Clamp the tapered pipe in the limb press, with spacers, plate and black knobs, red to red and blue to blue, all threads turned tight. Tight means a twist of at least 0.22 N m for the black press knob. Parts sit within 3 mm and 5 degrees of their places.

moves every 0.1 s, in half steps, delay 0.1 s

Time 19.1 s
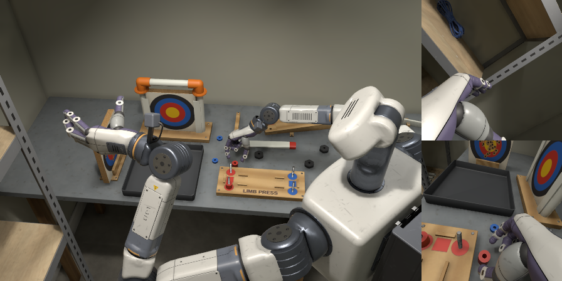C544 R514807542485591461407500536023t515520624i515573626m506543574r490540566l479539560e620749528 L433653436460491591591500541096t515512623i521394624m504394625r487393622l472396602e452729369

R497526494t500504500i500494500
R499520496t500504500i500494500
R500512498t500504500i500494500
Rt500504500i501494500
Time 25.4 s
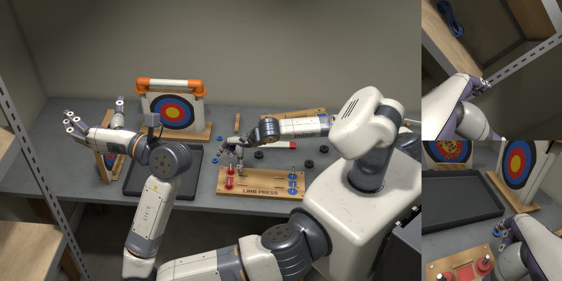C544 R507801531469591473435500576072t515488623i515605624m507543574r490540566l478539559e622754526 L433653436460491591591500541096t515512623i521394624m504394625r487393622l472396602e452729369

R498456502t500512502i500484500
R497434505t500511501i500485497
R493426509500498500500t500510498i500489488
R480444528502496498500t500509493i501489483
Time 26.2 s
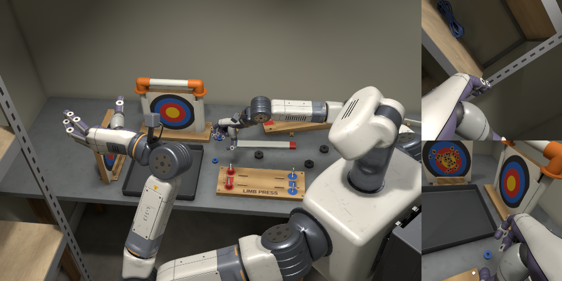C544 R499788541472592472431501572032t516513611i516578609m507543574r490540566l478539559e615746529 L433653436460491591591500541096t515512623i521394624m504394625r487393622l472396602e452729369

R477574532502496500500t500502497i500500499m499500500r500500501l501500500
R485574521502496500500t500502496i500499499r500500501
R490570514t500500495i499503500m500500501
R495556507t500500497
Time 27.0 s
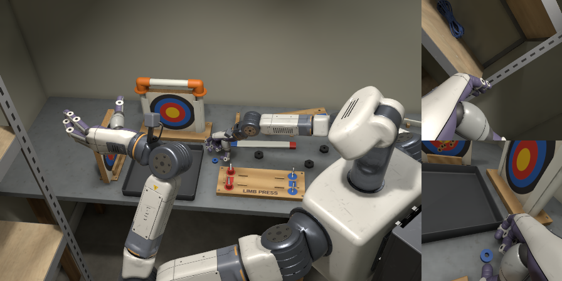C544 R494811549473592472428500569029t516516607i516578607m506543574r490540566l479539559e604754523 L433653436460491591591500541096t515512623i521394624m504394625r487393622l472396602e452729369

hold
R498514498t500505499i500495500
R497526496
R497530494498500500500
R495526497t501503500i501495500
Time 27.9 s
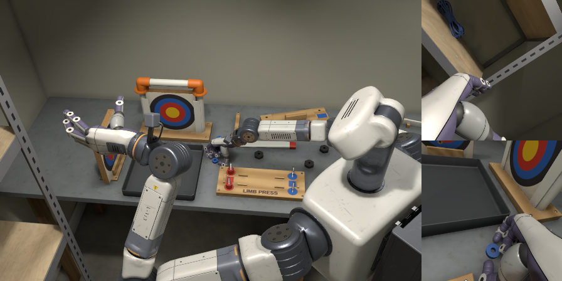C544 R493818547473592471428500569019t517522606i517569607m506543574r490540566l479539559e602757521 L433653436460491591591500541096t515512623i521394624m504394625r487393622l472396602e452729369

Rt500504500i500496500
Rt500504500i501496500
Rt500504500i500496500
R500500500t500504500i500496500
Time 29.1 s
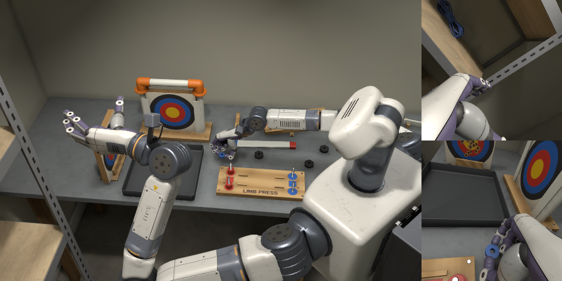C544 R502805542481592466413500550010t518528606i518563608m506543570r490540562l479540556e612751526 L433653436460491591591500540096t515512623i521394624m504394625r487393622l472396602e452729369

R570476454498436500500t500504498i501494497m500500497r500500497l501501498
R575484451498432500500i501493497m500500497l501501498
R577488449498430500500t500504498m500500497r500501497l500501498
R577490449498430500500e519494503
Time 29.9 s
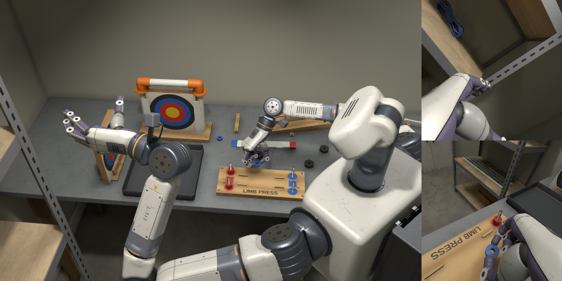C544 R535798522517592466410500456010t518529607i518563608m506544563r490541557l479542551e625749528 L433653436460491591591500541096t515512623i521394624m504394625r487393622l472396602e452729369

R577494447500430498500
R575498447500434498500r500502499
R573500450498436498500
R567504453498440498500
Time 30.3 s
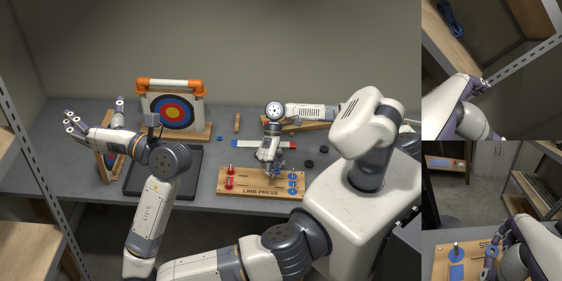C544 R552797511532592478443500418010t518529607i518563608m506545563r490542556l478542551e627748529 L433653436460491591591500541096t515512623i521394624m504394625r487393622l472396602e452729369

R551510465500456498500
R533514476500470498500
R516510487t500503498i501494497
R503504495500496500500t500501499i501495498
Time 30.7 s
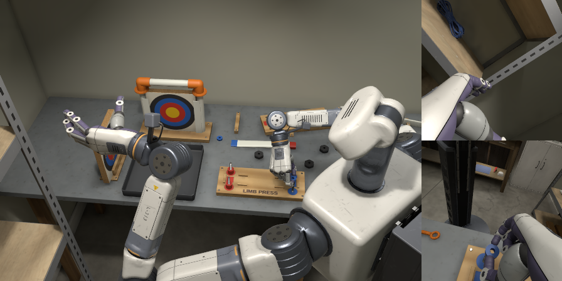C544 R564798504538592490474500403010t518529607i518563608m506545563r490543556l479542551e628749528 L433653436460491591591500541096t515512623i521394624m504394625r487393622l472396602e452729369

R500500500t500500499i501496498m500500501r500499502l500499501
Rt499500499m500500502l500499502
Rm500500503r500499503
R498502500l501500502
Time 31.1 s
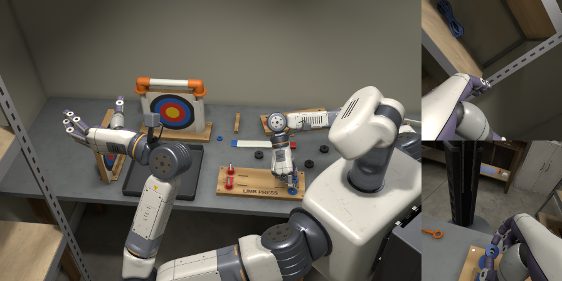C544 R564799503538592491476500403011t518528606i518563608m506545564r490542557l478541552e628749528 L433653436460491591591500541096t515512623i521394624m504394625r487393622l472396602e452729369

R496504499
R498506498
R500510500
R500518500e498500500
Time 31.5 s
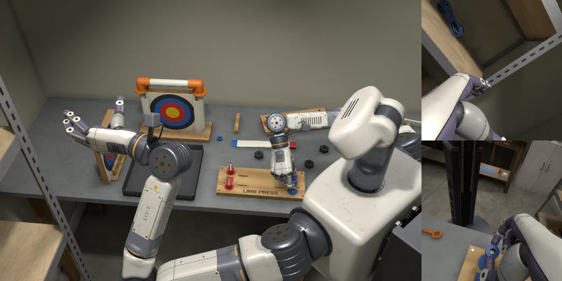C544 R564799503538592491476500403011t517528606i518563608m506545566r490542559l479541553e628750528 L433653436460491591591500541096t515512623i521394624m504394625r487393622l472396602e452729369

R500526500
R500536500
R500546500
R500544500
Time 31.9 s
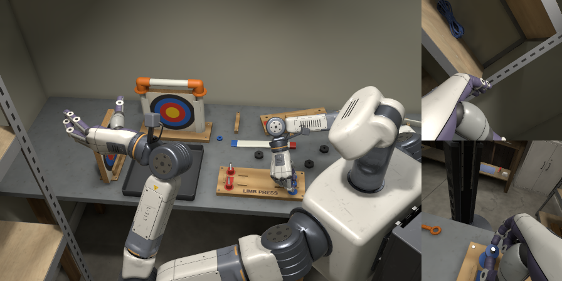C544 R564805503538592491476500403011t517528606i518563608m506545566r490542559l479541553e627751527 L433653436460491591591500541096t515512623i521394624m504394625r487393622l472396602e452729369

R500536500
R500524500
R500512500
hold
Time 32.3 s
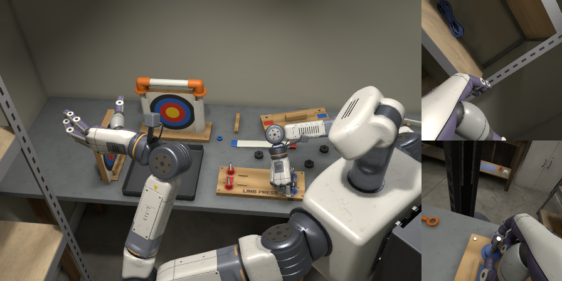C544 R564813503538592491476500403011t517528606i518563608m506545566r490542559l479541553e626754526 L433653436460491591591500541096t515512623i521394624m504394625r487393622l472396602e452729369

hold
Ri500498499
R500498500i500499500
Rt500499500i500501500
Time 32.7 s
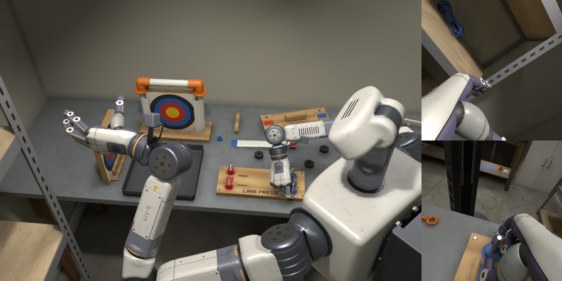C544 R564813503538592491476500403011t517528606i518563608m506545566r490542559l479541553e626754526 L433653436460491591591500541096t515512623i521394624m504394625r487393622l472396602e452729369

R500494500t500496501i500503500
R500478500497500496500t500494500i500505499
R498456500497500492500t498487501i498515499m500499504r500500502l500499502
R494434503496502486500t498491500i498512500m500499505r500500503
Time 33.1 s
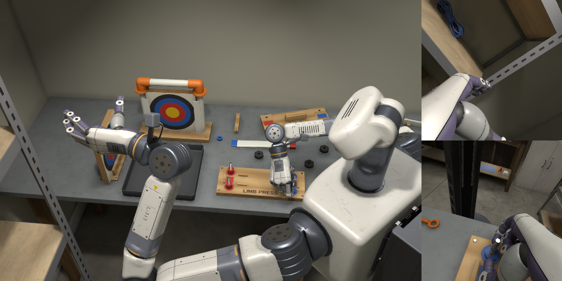C544 R564810503539591490476499403018t517523607i518567607m506545566r490542559l479541554e626754526 L433653436460491591591500541096t515512623i521394624m504394625r487393622l472396602e452729369

R489422510495506479500t499495500m500500506r500501503
R475428530492524473500m500500504r500500502l500500502e464470514
R458446553489542471500m500500503r500500502
R445472572485556472500l500500502
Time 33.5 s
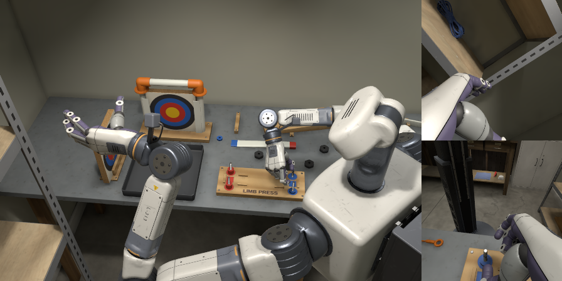C544 R560794507552583479463500407030t516516607i516578608m506544573r490542562l478540556e621748529 L433653435460491591591500541096t515512623i521394624m504394625r487393622l472396602e452729369

R438498583484566474500r500500502l500500502
R435516589482570477500r500499501
R435524589483570482500r500499501
R439526585486570490500
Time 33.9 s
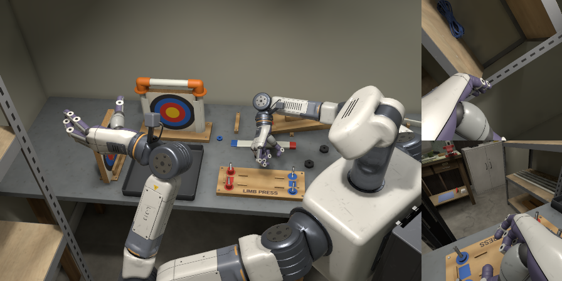C544 R546793524547568444424500435030t516516607i516578608m506544574r490542564l478540558e610748528 L433653436459491591591500541096t515512623i521394624m504394625r487393622l472396602e452729369

R441524585493572495500r500499501l501499501
R443522584502572500500
R441522585508572501500r500499501e507498503
R440524581516572501500e534502511
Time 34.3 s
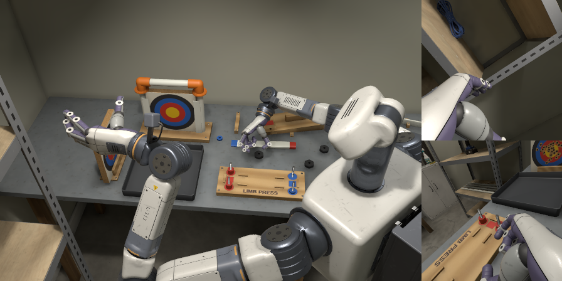C544 R532798541512564424401500484030t516516607i516578608m506544574r490541565l479539559e601748526 L433653436460491591591500541096t515512623i521394624m504394625r487393622l472396602e452729369

R440522581524572498500e552508510
R442520578527572494500e554508508
R437518577531572491500e540498508
R437520573532572485500
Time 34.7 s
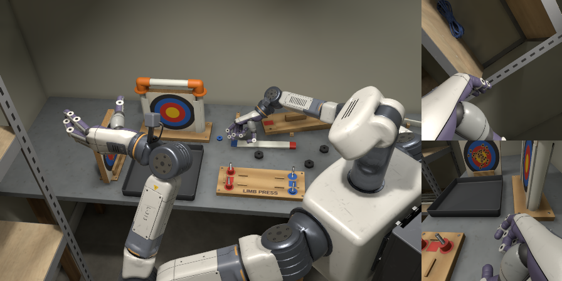C544 R517802559477576439407502537030t516516607i516578608m506544574r490540566l479539559e608749527 L433653436460491591591500541096t515512623i521394624m504394625r487393622l472396602e452729369

R436520569529570481500
R440522564525564482500
R444524558522556484500
R458524541516538487500
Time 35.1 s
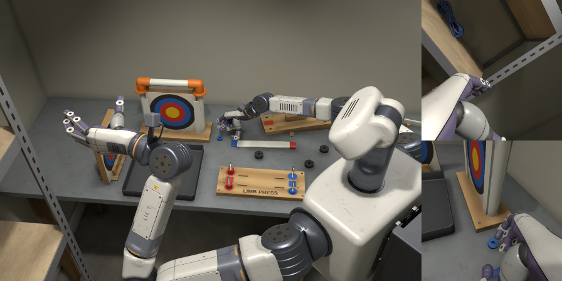C544 R504807575466589469436502577030t516516607i516578608m506544574r490540566l479539559e605743529 L433653436460491591591500541096t515512623i521394624m504394625r487393622l472396602e452729369

R475522522511522492500
R491516509
hold
hold
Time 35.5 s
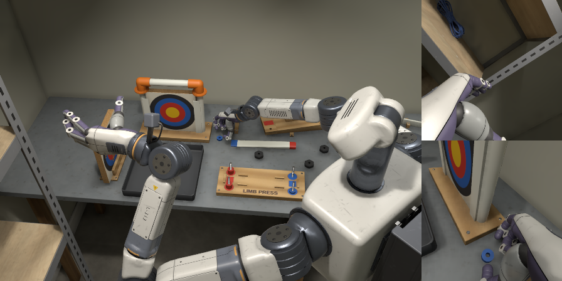C544 R499811580466592479448500585030t516516607i516578608m506544574r490540566l479539559e594742526 L433653436460491591591500541096t515512623i521394624m504394625r487393622l472396602e452729369

hold
R498514498500500498500t501505500i501495500
R496526499
R493532497i501495500
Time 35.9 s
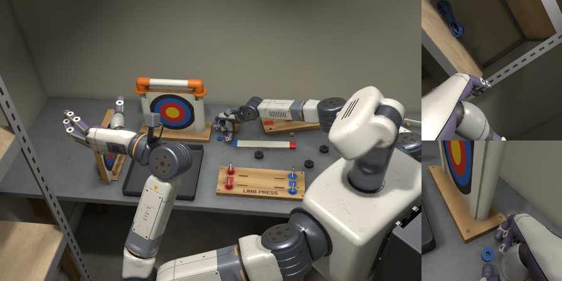C544 R499813580467592479448501585026t516518607i516576608m506544574r490540566l479539559e594742526 L433653436460491591591500541096t515512623i521394624m504394625r487393622l472396602e452729369

R495528497502500500500t500503500i500495500
R498520498i500495500
R498512500i500495500
R500508498t501501499i501495500
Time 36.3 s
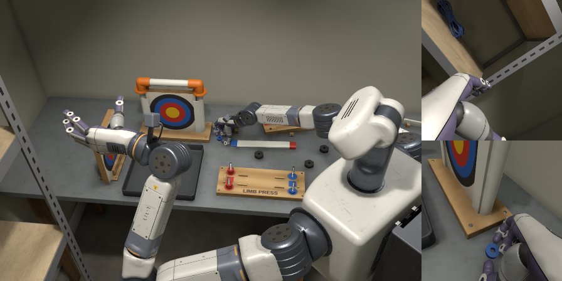C544 R498818579467592480448500585019t517522607i517569608m506544574r490540566l479539559e590746523 L433653436460491591591500541096t515512623i521394624m504394625r487393622l472396602e452729369

R500506498t501504500i501495500
Ri501495500
Rt500504500i500495500
Rt500504500i500495500
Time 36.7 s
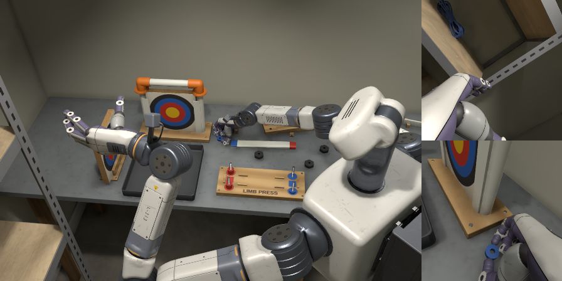C544 R498818579467592480448500585014t518525606i518563608m506544574r490540566l479539559e589746522 L433653435460491591591500541096t515512623i521394624m504394625r487393622l472396602e452729369

R500502498500502498500i500498500
R507494493500504498500t499501500i500498499
R516484485500506500500t500503499i501496498m500500498r500500498l500500498
R532476475500512500500m500500497r500500497
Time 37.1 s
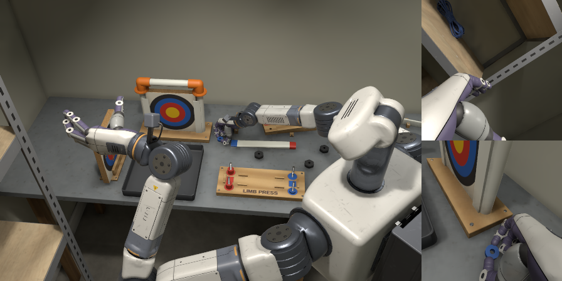C544 R499818578467592480450500586011t517527607i518562608m506544574r490540566l479539559e591745524 L433653436460491591591500541096t515512623i521394624m504394625r487393622l472396602e452729369

R545472462500516500500t500501499i501497498m500500497l501500497
R555472453498520500500m500500497r500500497e589484526
R560474446498524500500t499501499i500495498m500500497r500500497l501500498e592498516
R565476441500526500500t500502499m500500497l500500498e586502508
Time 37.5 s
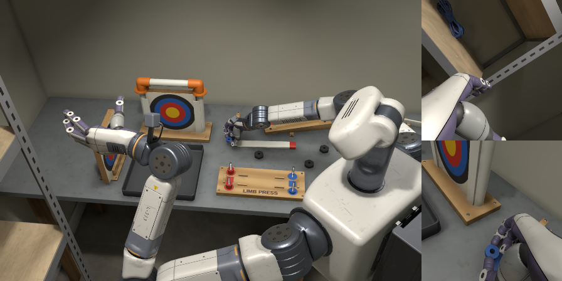C544 R509812570465592485461500592011t518527606i518562608m506544570r490540562l479539556e608739531 L433653436460491591591500540096t515512623i521394624m504394625r487393622l472396602e452729369

R569476436500528500500t500503499i501495498m500500497r500500497l500500498e582502503
R574474433498530500500t500504498i501494497m500500497l500500498e575500500
R578476431498532500500m500500497r500501497l500501498e568498497
R578478429500532500500m500500497l500501498
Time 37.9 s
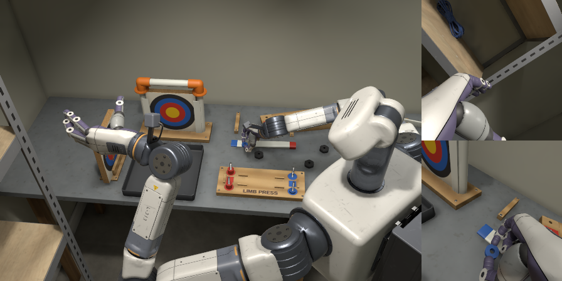C544 R525806556462592493483500598010t518528607i518563608m507544566r491540559l479539554e626740532 L433653436460491591591500540096t515512623i521394624m504394625r487393622l472396602e452729369

R577480427500530500500
R578480429498530498500m500501498r499501499l500501499
R576480433498530498500e535500492
R574484433498530498500e529500493
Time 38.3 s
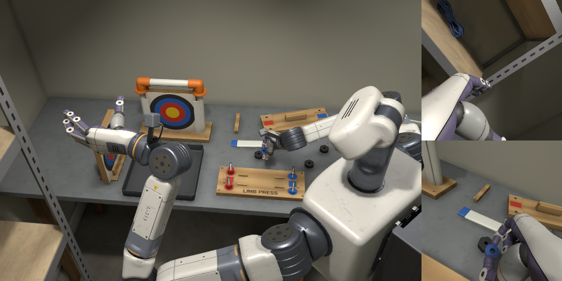C544 R542801541461592503506499600010t518529607i518563608m507544563r490541557l479541552e638741530 L433653436460491591591500540096t515512623i521394624m504394625r487393622l472396602e452729369

R572486434500530498500t499502498r500501499l500501499e523508492
R569490436500528498500e517512491
R565494441498526498500e515512492
R553500453498522498500
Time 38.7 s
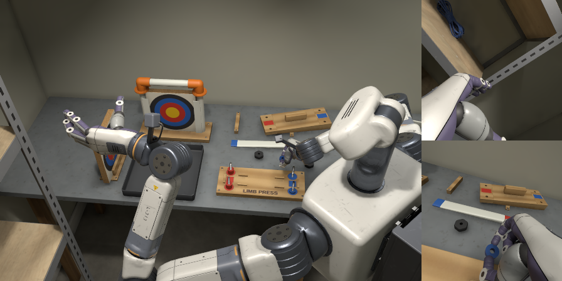C544 R558798528462592511527499596011t518528607i518563608m507545563r490542556l478542551e644742528 L433653436460491591591500541096t515512623i521394624m504394625r487393622l472396602e452729369

R537508466500516498500
R519510481500508498500
Rt498501498i501494497r500501499
Rt498499499i501496498r500501500
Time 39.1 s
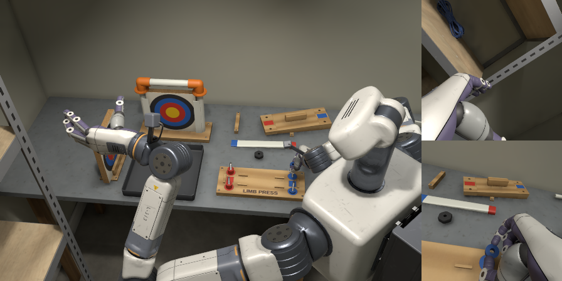C544 R565799521463592515536499593011t518528606i518563608m507545563r490542556l478542551e646745527 L433653436460491591591500541096t515512623i521394624m504394625r487393622l472396602e452729369

R500502500498500498500m500500502r500500501l501499501
Rm500499503r500499502l501499502
Ri500497499r500499502
Rr500500502l500500502
